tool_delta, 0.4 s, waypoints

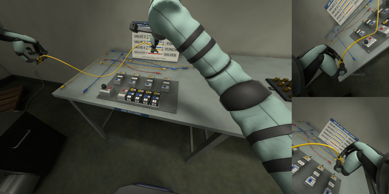R 27 169 455, -15 94 30, 23 -26 94, 3, tips 15 28 90, 16 49 91, 5 38 53. L -419 169 363, -1 99 -11, -21 -11 -97, 3, tips 15 -28 90, 15 -48 92, 5 -38 52. Base. Head 9 33. Camera 420, -2 72 69, 100 3 0

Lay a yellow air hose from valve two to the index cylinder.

R476519515494522518497t501506497i501494497m500500500 L585469511510525489497t501490496i502510494m500500500 B500500500
